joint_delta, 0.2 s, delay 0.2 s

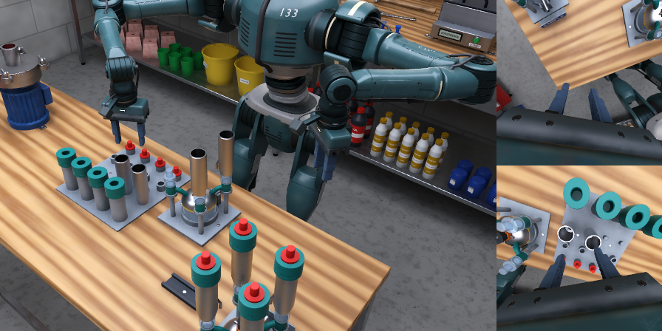R joints 82 49 -93 105 -98 82 -153, 445 -213 197, 0 1 -100, 50 -87 0, 55. L joints 109 77 -104 124 -84 92 -172, 357 322 306, 0 0 -100, -62 -79 0, 38. Torso joints 471. Base. Camera 1140 658 949, -65 -45 -61, -59 81 4

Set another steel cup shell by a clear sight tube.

R458511474440470442455500 L497501498501496496500500 T503
